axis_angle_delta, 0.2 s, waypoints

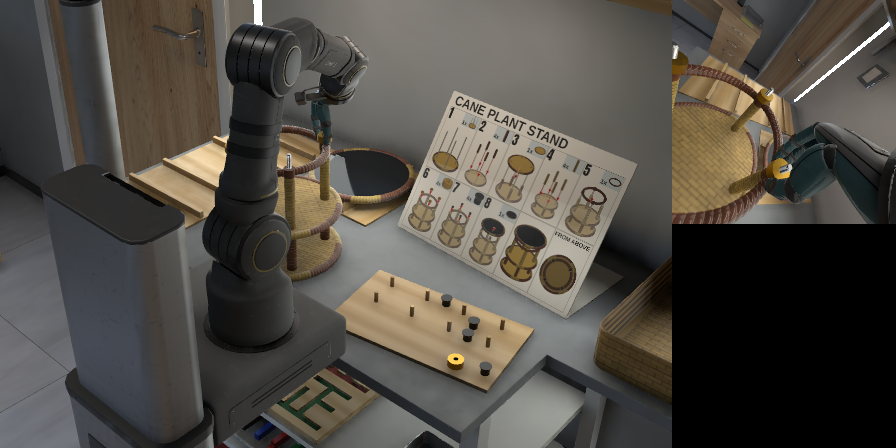R 438 201 244, 0 -1 -100, 54 84 -1, 21, tips 11 20 104, 18 53 106, 3 55 105. Base. Camera -671 -830 1005, 63 56 -53, 67 -74 1

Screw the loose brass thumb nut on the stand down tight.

position: 0.0 -0.3 -0.2; rotation: 0.00 -0.01 -1.00 59.0; gripper: 0.7; thumb: 0.4 0.7 -0.1; index: -0.1 -0.7 -0.2; middle: 0.0 -0.8 -0.2
base: 0.0 0.1 0.0
